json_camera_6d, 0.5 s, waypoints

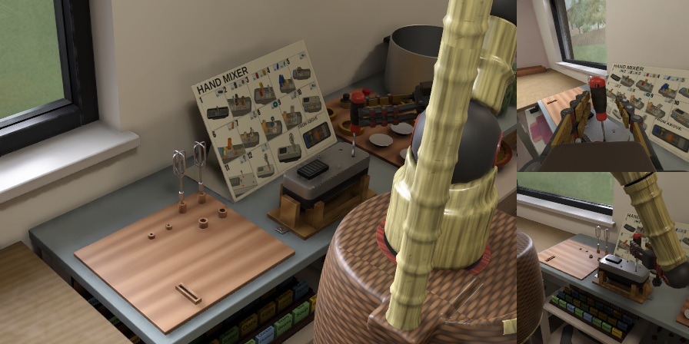R 248 -144 1672, -99 12 6, -2 -55 83, 54. Base. Camera 1038, 5 -84 -55
{"arm": {"position": [0.248, -0.144, 1.672], "rotation": [-0.131, -0.824, -0.551, -0.016, -0.554, 0.832], "gripper": 0.054}, "base": [0.000, 0.000, 0.000]}

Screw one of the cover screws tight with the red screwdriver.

{"arm": {"position": [0.243, -0.148, 1.668], "rotation": [-0.633, -0.639, -0.438, -0.021, -0.552, 0.834], "gripper": 0.054}, "base": [0.000, 0.000, 0.000]}
